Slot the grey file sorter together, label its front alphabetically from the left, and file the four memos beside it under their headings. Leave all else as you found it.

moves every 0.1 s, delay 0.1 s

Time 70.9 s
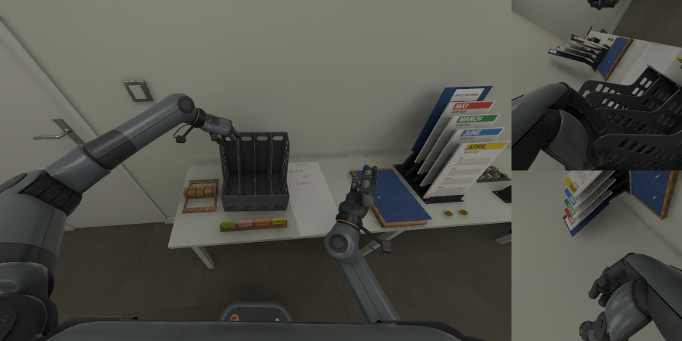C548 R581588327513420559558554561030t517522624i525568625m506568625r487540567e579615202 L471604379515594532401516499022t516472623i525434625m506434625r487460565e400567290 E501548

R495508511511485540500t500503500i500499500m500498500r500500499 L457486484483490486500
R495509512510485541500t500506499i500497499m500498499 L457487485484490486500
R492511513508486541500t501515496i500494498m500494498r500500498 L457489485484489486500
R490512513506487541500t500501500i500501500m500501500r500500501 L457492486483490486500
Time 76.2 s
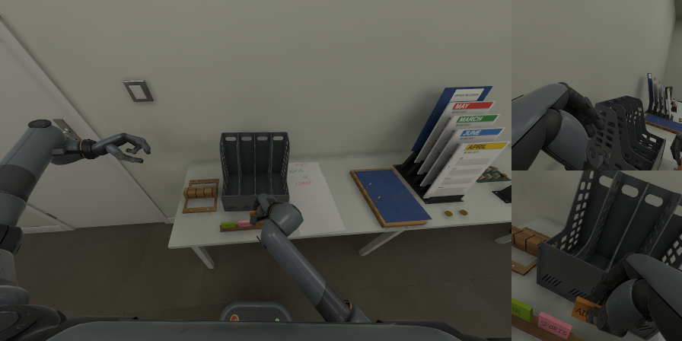C548 R500651330468595505494493600001t516539623i524556625m506556624r487541559e568624231 L400601358580557484456539419022t516473623i525434624m506434625r487460566e385572268 E501548

R455478518501503497500r500501499e490491562
R456485524500502497500e487484565
R459491528500502497500e485479563
R471497525e490480547
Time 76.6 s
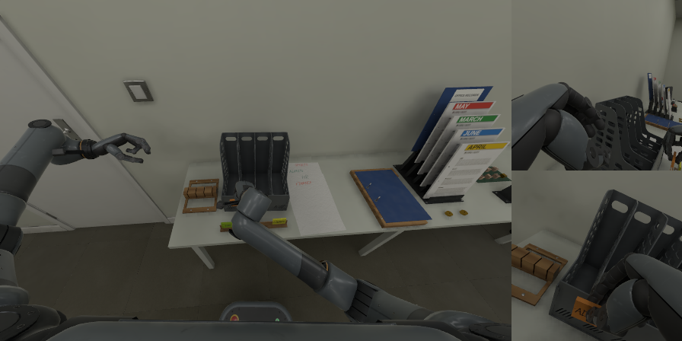C548 R481641338474596507498492600001t516539623i524556625m506556624r487542557e564620257 L400602358580557484456539419022t516473623i525434624m506434625r487460566e385572268 E501548

R485501517e497485529
R495501508e501492514
R500500502
hold
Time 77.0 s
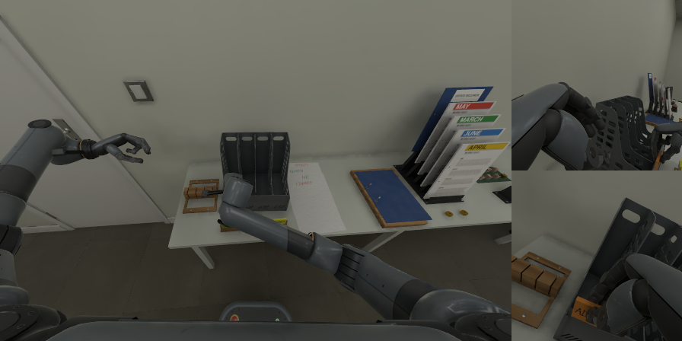C548 R473641346476597507499492600001t516539623i524556625m506556624r487542557e562613271 L400602358580557484456539419022t516473623i525434624m506434625r487460566e385572268 E501548

hold
hold
R500501501
R501502502500501501500e502498502
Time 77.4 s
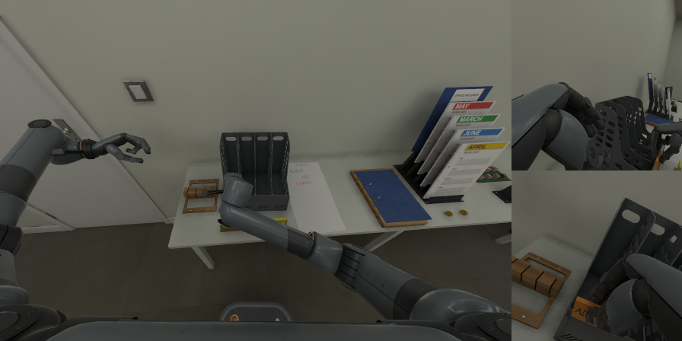C548 R473641346476597507499492600001t516539623i524556625m506556624r487542557e562613272 L400602358580557484456539419022t516473623i525434624m506434625r487460566e385572268 E501548

R501504503e503497504
R501504504500501501500e502498504
R501502505e500498503
R500501505
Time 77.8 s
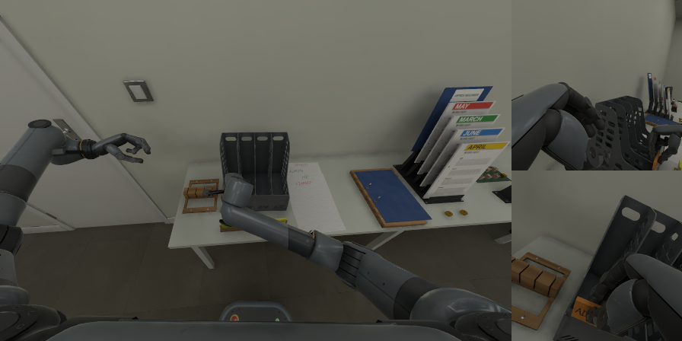C548 R473642347475596508500492600001t516539623i524556625m506556624r487542557e562612273 L400601358580557484456539419022t516473623i525434624m506434625r487460566e385572268 E501548

R500503503
R500505501
R500506500t506530485i499482492r500501500
R500506500500500501500
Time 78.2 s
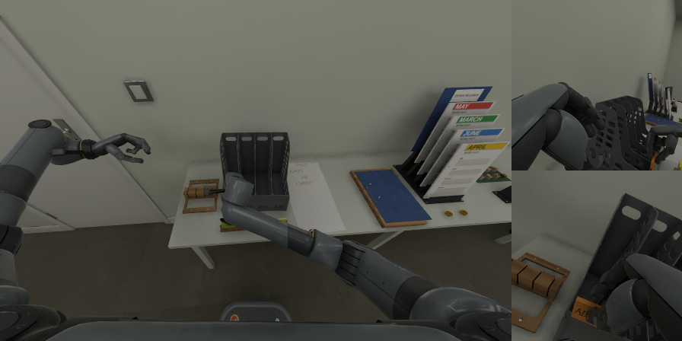C548 R473644349475596508500492600001t516539623i524556625m506556624r487542557e562612273 L400602358580557484456539419022t516473623i525434624m506434625r487460566e385572268 E501548

R501506500500499503500
R502506500500499505500
R503505500500499505500
R503505499500499505500
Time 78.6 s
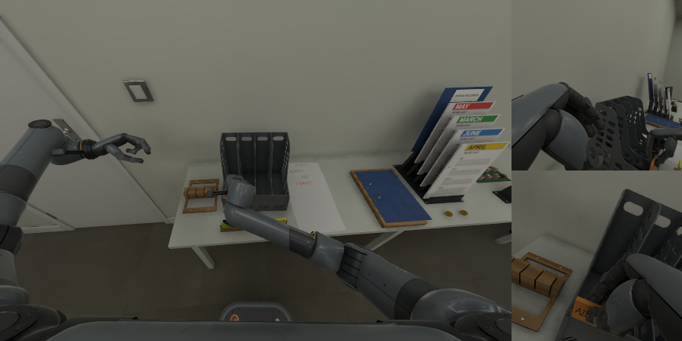C548 R473646348471595507500492600001t517539623i524556625m506556624r486543557e564613272 L400602358580557484456539419022t516473623i525434624m506434625r487460566e385572268 E501548

R502506499500499504500
R501505499500499503500
hold
hold
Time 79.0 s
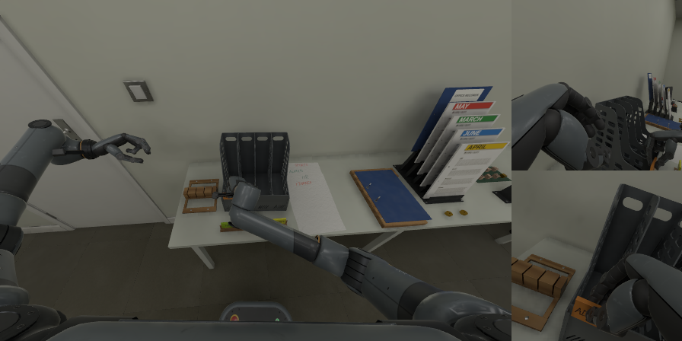C548 R474649348465593507499492600000t517539623i524556625m506556624r486543557e566614269 L400602358580557484456539419022t516473623i525434624m506434625r487460566e385572268 E501548

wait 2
Rt505525489i499485494m500489494
R500500500t502510497i500494498m500496498
Rt500499500i500501500m500501500
Rt500499500i500501500m500501500
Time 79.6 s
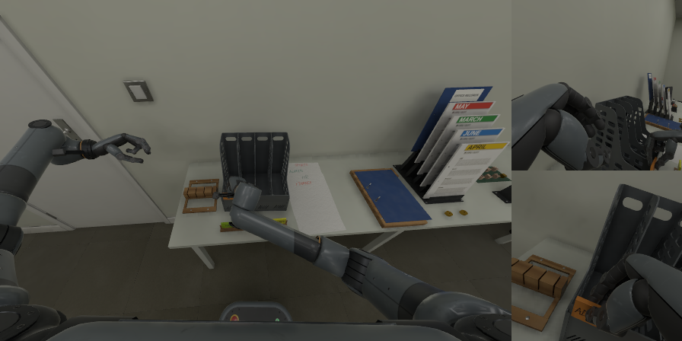C548 R474648348465593507499492600001t517538623i524556625m506556624r486543557e566614269 L400602358580557484456539419022t516473623i525434624m506434625r487460566e385572268 E501548

R500499500t500499500i500502500m500501500
R500497500t500498500i500502500m500502500
R500492500t500495500i501505500m500505500r500500501
R500486500t500491500i501508500m500509500r500499505
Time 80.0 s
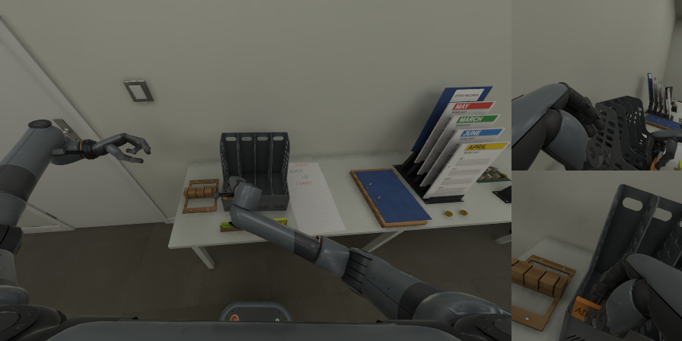C548 R474648348465593507499492600006t517536624i525559625m506558624r486543557e566614269 L400602358580557484456539419022t516473623i525434624m506434625r487460566e385572268 E501548

R500478500m500507500r500499505
R503474498r500499505e504496506
R516479488r500499505e518499497
R530488478500499500500r500499504
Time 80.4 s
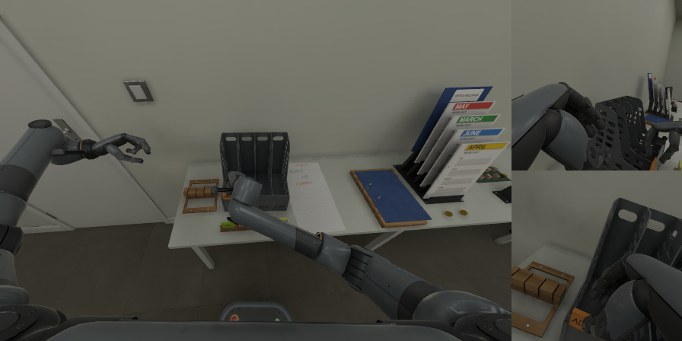C548 R474640348465593507498492600022t517528624i525566625m506567624r487542562e567613271 L400602358580557484456539419022t516473623i525434624m506434625r487460566e385572268 E501548

R541497476500498500500r500499503
R546503479
R547506481500498500500
R546508482e542491471
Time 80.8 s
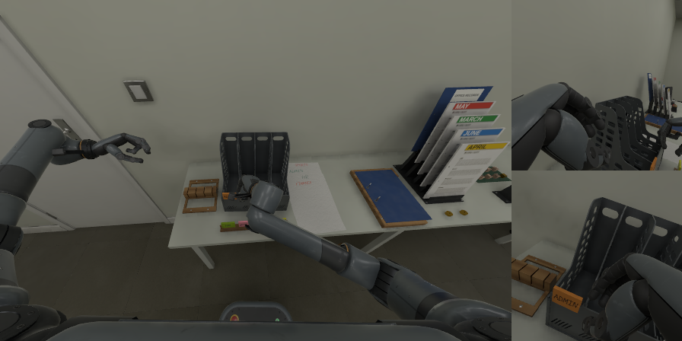C548 R490637339465593506497492600023t517527624i525567625m506567624r487540566e581614262 L400601358580557484456539419022t516473623i525434624m506434625r487460566e385572268 E501548

R546511484499498499500
R545514487
R544520491500499499500
R541527495500498499500
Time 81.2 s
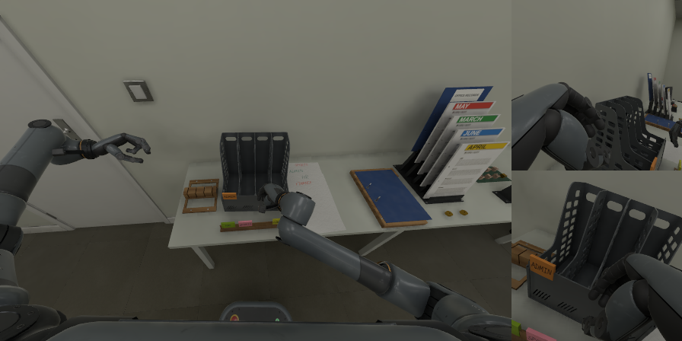C548 R510641332465593505494493600023t517527624i525567625m506567624r487540566e599609249 L400602358580557484456539419022t516473623i525434624m506434625r487460566e385572268 E501548

R536532499
R531533501500499500500
R518528500
R507520500e500501497
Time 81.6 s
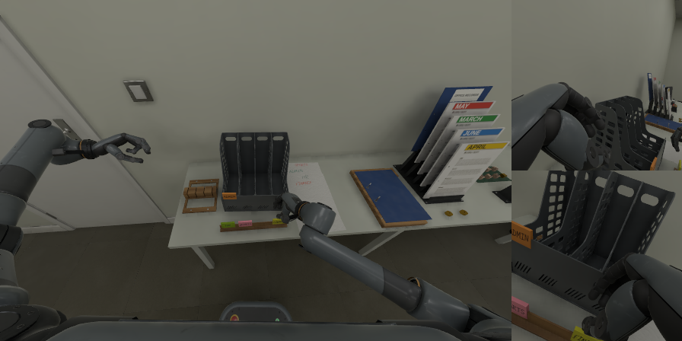C548 R525654331465594504492492599023t517527624i525567625m506567624r487540566e607604239 L400601358580557484456539419022t516473623i525434624m506434625r487460566e385572268 E501548

R501511500
hold
hold
hold
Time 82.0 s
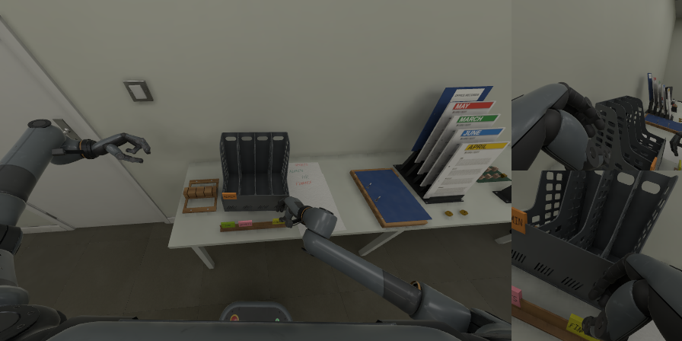C548 R527659331465594504492492599023t517527624i525567625m506567624r487540566e607605239 L400601358580557484456539419022t516473623i525434624m506434625r487460566e385572268 E501548

R500511498t500505500i499493499m500496500
R500522498
R500523498t500505500i499494500m500496500
R500518499t500504500i500496500m500496500
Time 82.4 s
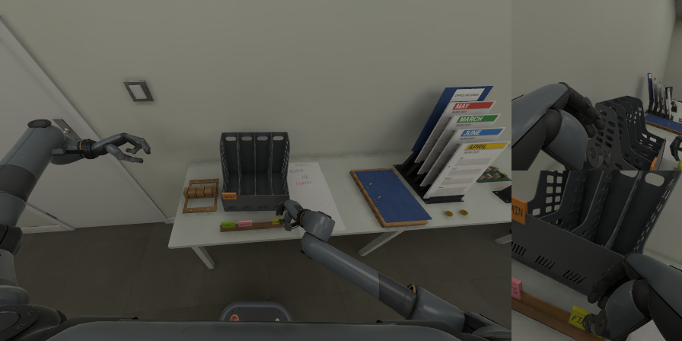C548 R527665330465594504492492599014t517531624i525561624m506563624r487540566e605606238 L400601358580557484456539419022t516473623i525434624m506434625r487460566e385572268 E501548

R499512500t500504500i500495500m500496500
R500507500t500504500i499495500m500496500
Rt500505500i500495500m500496500
Rt500500499i500500499m500496500
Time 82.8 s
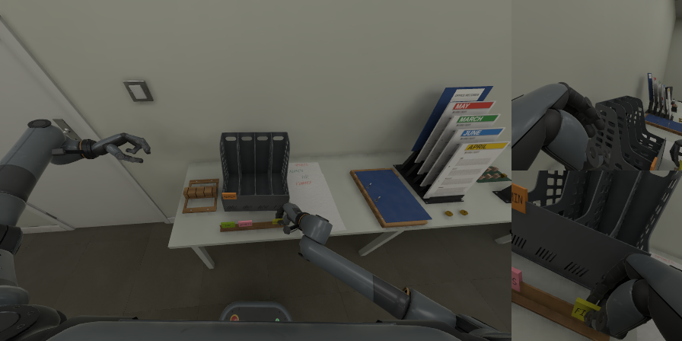C548 R527670330465594505492492599006t517535624i524556625m506559624r487540566e603608237 L400601358580557484456539419022t516473623i525434624m506434625r487460566e385572268 E501548

Rt500499499i500500499m500495500
Rt500501499i500498499m500501500
Rt501513497i499492498m500496498r500500499
Rt503525491i499486495m500490494r500500497
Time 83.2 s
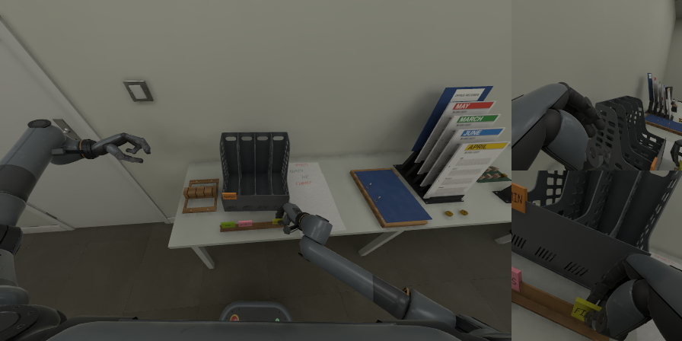C548 R527670330465594505492492599005t517535623i524556625m506557625r487540566e603608236 L400601358580557484456539419022t516473623i525434624m506434625r487460566e385572268 E501548

R500496500t504532486i499482493m500485492
R500490500t504530486r500500497
R500482500i499482492r500500497
R498475500r500500497
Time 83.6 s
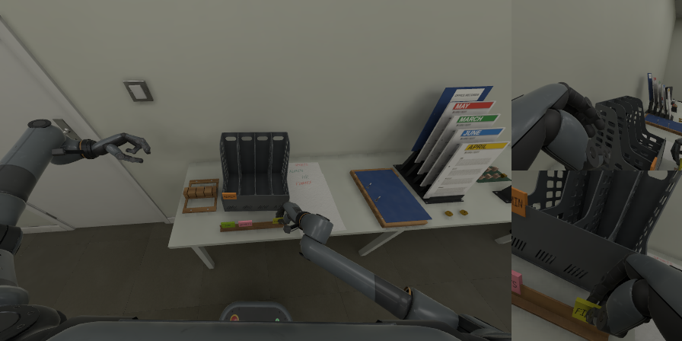C548 R527667330465594505492492599001t516538623i524555625m506555624r487540563e603608237 L400601358580557484456539419022t516473623i525434624m506434625r487460566e385572268 E501548

R489467502500500499500r500500497
R477461504500502497500e496500518
R466461506500503496500m500487493r500501497
R460465508500503496500
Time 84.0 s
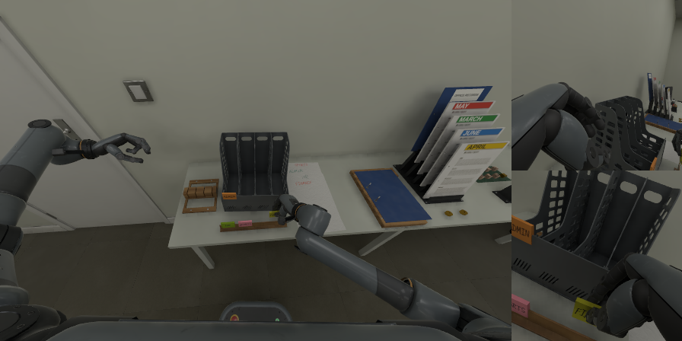C548 R520653331468595505494492600001t516538623i524555625m506555624r487540559e604607241 L400602358580557484456539419022t516473623i525434624m506434625r487460566e384572268 E501548

R456472512500503496500
R455478517500503497500t505530486r500501499
R455485523500503497500e458508541
R458491527501502497500e459502539
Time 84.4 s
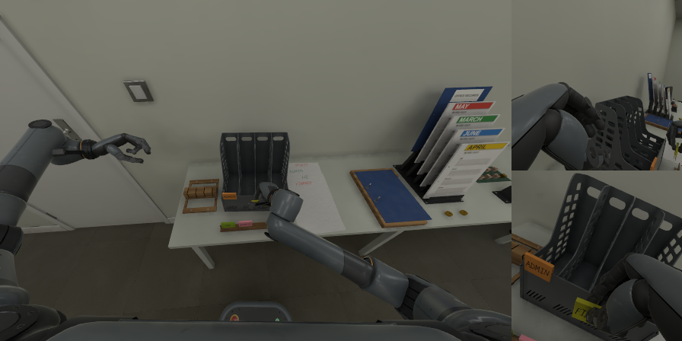C548 R502642337473596507498493600001t516538623i524555625m506556624r487542557e590613254 L400602358580557484456539419022t516473623i525434624m506434625r487460566e385572268 E501548

R471497524501501498500e470499528
R485501516
R495502508
hold
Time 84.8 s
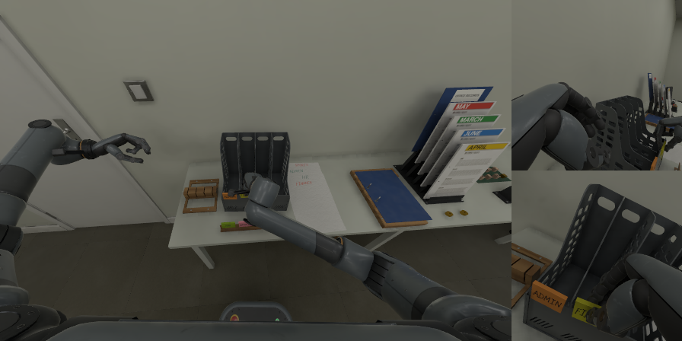C548 R491641346476597507499492600001t516538623i524555625m506556624r487542557e578613267 L401602358580557484456539419022t516473623i525434624m506434625r487460566e385572268 E501548

hold
hold
hold
hold
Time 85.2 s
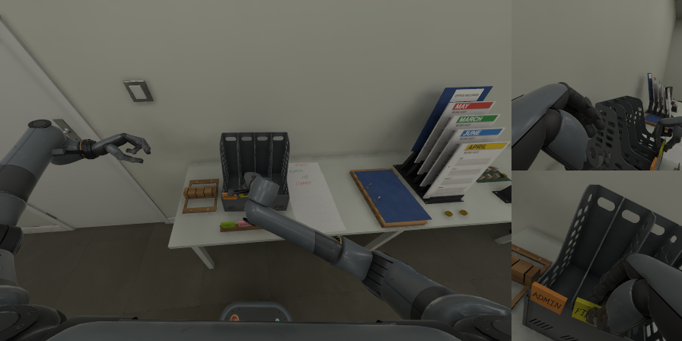C548 R491641347476597508499492600001t516538623i524555625m506556624r487542557e577613267 L400602358580557484456539419022t516473623i525434624m506434625r487460566e385572268 E501548

R501502501499501501500
R501504503498501502500
R501504504498501503500
R500503505
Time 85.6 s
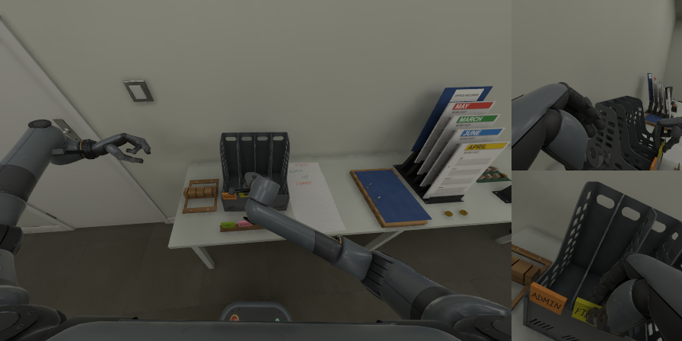C548 R491642347474596506500494600001t516538623i524555625m506556624r487542557e577613267 L400602358580557484456539419022t516473623i525434624m506434625r487460566e385572268 E501548

R500502505
R500502503
R500504501
R500505500
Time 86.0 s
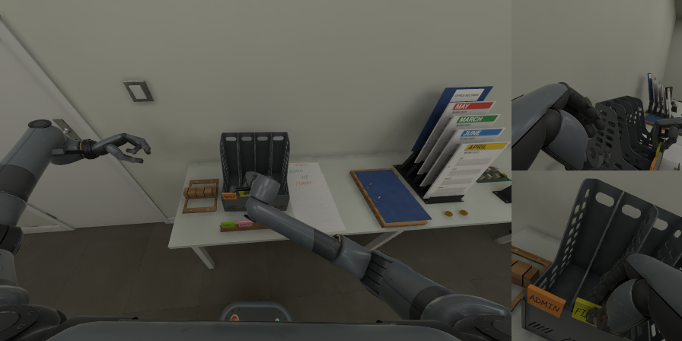C548 R491643349473596506501494600001t516538623i524555625m506556624r487542557e576613267 L400602358580557484456539419022t516473623i525434624m506434625r487460566e385572268 E501548

R501506500
R501506500500499502500t506530485i499482491r500501499
R502506500500499505500
R502506499500499506500m500488494
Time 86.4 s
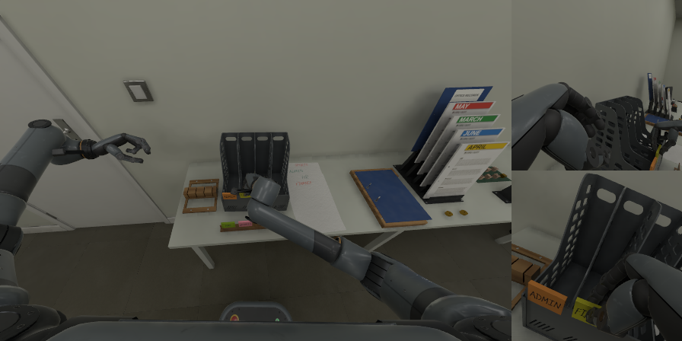C548 R491646349471595505500494600000t516538623i524555625m506556624r486543556e576613267 L400602358580557484456539419022t516473623i525434624m506434625r487460566e385572268 E501548

R502506499500499505500
R502506499500499504500
R502505499500499503500
hold
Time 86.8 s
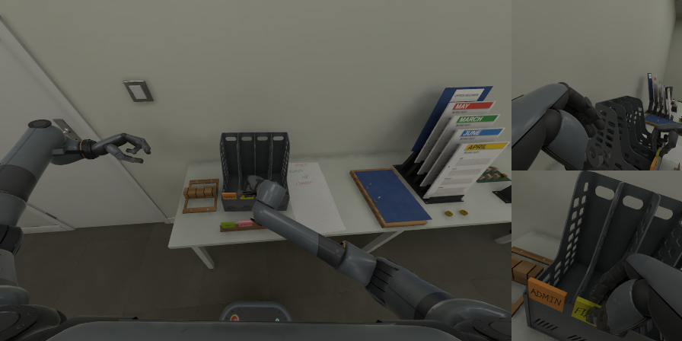C548 R492648349464593505499494600000t517539623i524556625m506556624r486543556e578614264 L400602358580557484456539419022t516473623i525434624m506434625r487460566e385572268 E501548

R500501500500500501500
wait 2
Rt505526488i499482492m500489494
R500500500t502512496i499492497m500495498
Rt500499500i500501500m500501500
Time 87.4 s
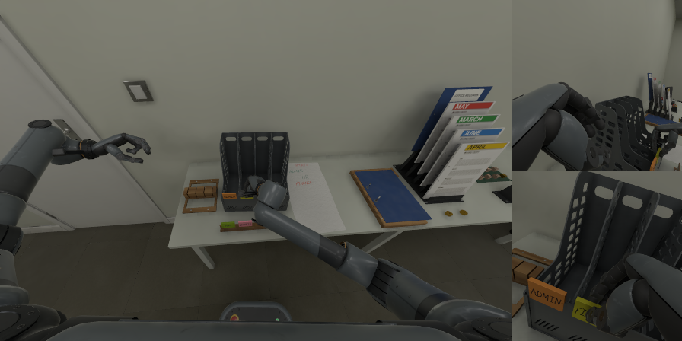C548 R492648349463593505499494600001t517539623i524556625m506556624r486543556e579614263 L400602358580557484456539419022t516473623i525434624m506434625r487460566e385572268 E501548

hold
R500499500t500499500i500502500m500501500
R500498500t500499500i500502500m500502500
R500492500t500497500i500503500m500504500
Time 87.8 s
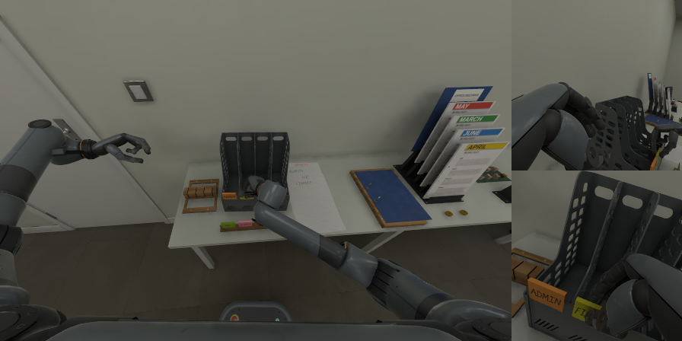C548 R492648349463593505499494600005t517536623i524558625m506558625r486543556e579614263 L400602358580557484456539419022t516473623i525434624m506434625r487460566e385572268 E501548

R500485500t500490500i501508500m500509500r500498504
R500478500t500492500m500507500r500497506
R499475498r500498508e503495508
R491480483500499499500e501499502
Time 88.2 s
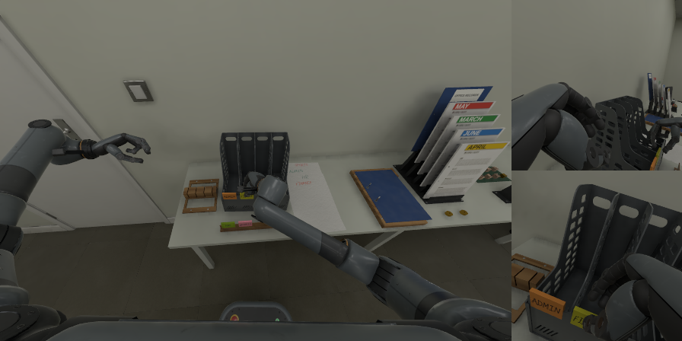C548 R492641349463593505499494600021t516528623i525566625m506566625r487541561e579613264 L400602358580557484456539419022t516473623i525434624m506434625r487460566e385572268 E501548

R482490468500498499500r500500504e496505493
R474501462501497499500e490509489
R470511463501497499500r500500502e487509489
R470522470501497499500
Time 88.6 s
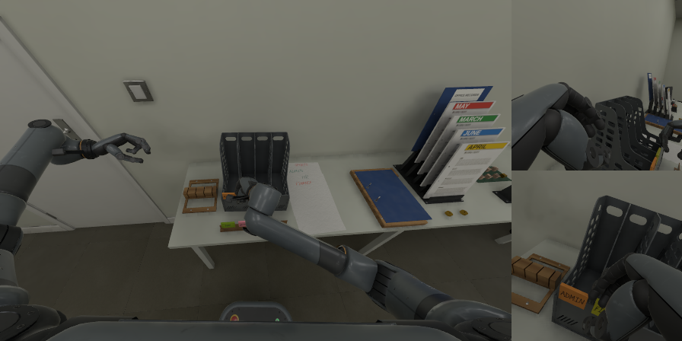C548 R483638336464593505495493600022t516527623i525567625m506566625r487540566e578615262 L400601358580557484456539419022t516473623i525434624m506434625r487460566e385572268 E501548

R473532479500498499500
R478538487500498499500
R484539492
R491532496501499500500
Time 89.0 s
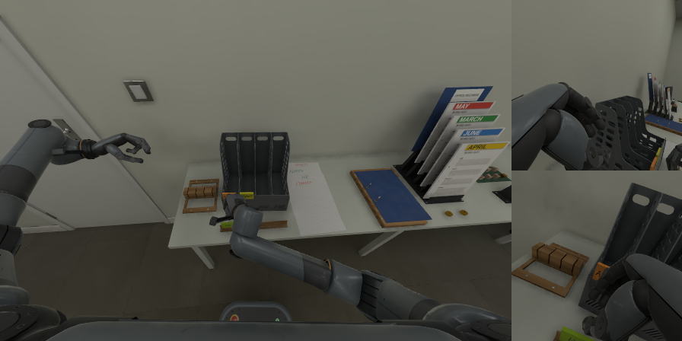C548 R473652327466594504493493599022t516527623i525567625m506566625r487540567e571618258 L400602358580557484456539419022t516473623i525434624m506434625r487460566e385572268 E501548

R497521498e499500499
R500510500e501499501
R501504500
hold
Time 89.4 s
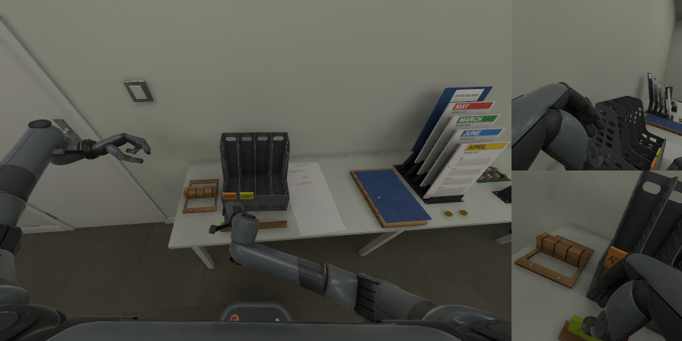C548 R471660327466594505492492599022t516527623i525567625m506566625r487540567e570619257 L400602358580557484456539419022t516473623i525434624m506434625r487460566e385572268 E501548

hold
R502510498t500502500i500495499m500497500
R503520497t500504500i499493499m500495500
R503523498m500495500
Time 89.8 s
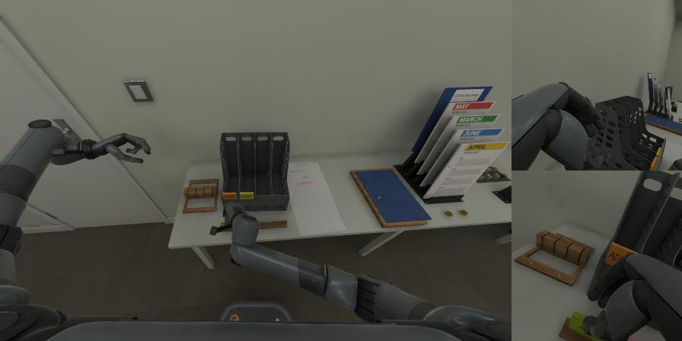C548 R472664326465594505492492599019t516528623i525564625m506565625r487540567e570619256 L400602358580557484456539419022t516473623i525434624m506434625r487460566e385572268 E501548

R501518499t500504500i500496500m500495500
R500512500500499500500t500503500i500496500m500495500
R500507500t500503500i500496500m500495500
Rt500504500i500496500m500495500
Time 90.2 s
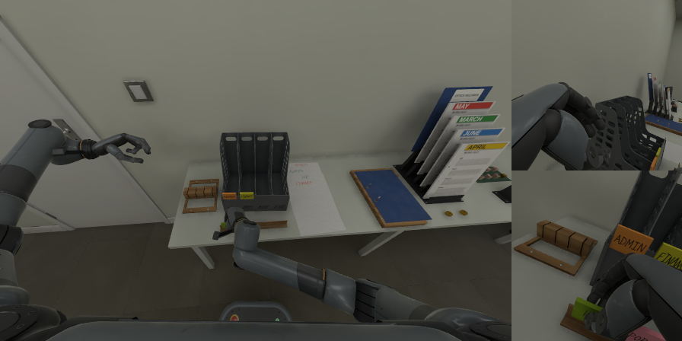C548 R472670326465594504491492599008t517533623i524558624m506558625r487540567e569620254 L400602358580557484456539419022t516473623i525434624m506434625r487460566e385572268 E501548

Rt500504500i500496500m500495500
Rt500504500i500501500m500500499
Rt501505499i500497499m500496498
Rt502517494i499491496m500491495r500500497
Rt504527487i499485493m500485492
